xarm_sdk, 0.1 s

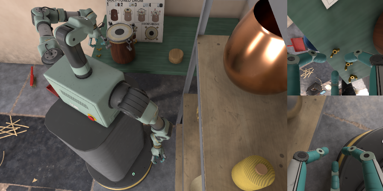R 88 -314 333, -34 -25 -91, -28 95 -15, 36, tips 0 -26 146, 22 13 147, -22 13 147. L 470 422 822, 0 1 -100, 39 -92 -1, 43, tips 0 31 133, 25 -15 132, -25 -15 132. Base. Camera -249 -478 1839, 43 31 -85, 53 -85 -4
right.set_servo_cartesian([87.6, -314.2, 333.2, -170.4, -22.9, -167.2])
right.set_gripper_position(213)
right.move_thumb(0.0, -25.7, 146.4)
right.move_index(22.3, 12.9, 146.7)
right.move_middle(-22.5, 12.9, 146.7)
left.set_servo_cartesian([470.0, 422.0, 821.8, -179.5, -0.2, 22.7])
left.set_gripper_position(260)
left.move_thumb(0.0, 30.6, 132.7)
left.move_index(25.4, -14.6, 132.0)
left.move_middle(-25.3, -15.0, 132.1)
base.move(0.0, 0.0, 0.0)

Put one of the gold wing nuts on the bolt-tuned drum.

right.set_servo_cartesian([87.6, -314.3, 332.9, -170.5, -22.8, -167.2])
right.set_gripper_position(214)
right.move_thumb(0.0, -25.7, 147.0)
right.move_index(23.0, 13.0, 146.6)
right.move_middle(-22.0, 13.0, 146.6)
left.set_servo_cartesian([469.5, 422.6, 801.2, -179.6, -0.2, 12.1])
left.set_gripper_position(262)
left.move_thumb(0.0, 30.1, 132.7)
left.move_index(26.3, -14.8, 132.3)
left.move_middle(-25.7, -14.8, 132.2)
base.move(0.0, -0.1, 0.0)
